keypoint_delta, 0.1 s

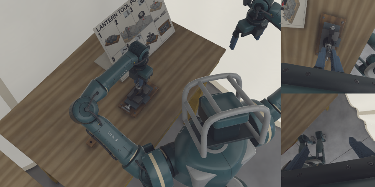R 423 954 815, 0 100 0, 91 0 42, 110. L -5 1097 713, 0 100 0, 80 0 -59, 15. Base. Camera 2096, 0 86 51, 100 0 0

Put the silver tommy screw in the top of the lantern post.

R500500500 L500509500495500503505500497 B500500500
